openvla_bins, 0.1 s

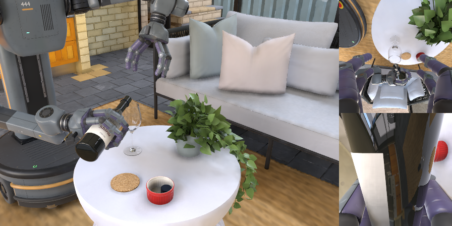R -149 58 975, 96 13 -26, 4 82 57, 0, tips 22 -6 171, 22 8 170, -22 7 170, -22 -8 170. L -90 -167 1185, -24 97 7, 83 24 -50, 119, tips 22 69 176, 22 -69 176, -22 -69 176, -22 70 176. Camera 1137, 0 -90 -43

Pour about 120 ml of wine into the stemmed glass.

128 128 128 127 127 129 0 128 126 131 128 126 126 128 126 126 128 130 126 128 128 128 128 128 128 201 128 128 128 128 128 128 128 128 128 128 128 128
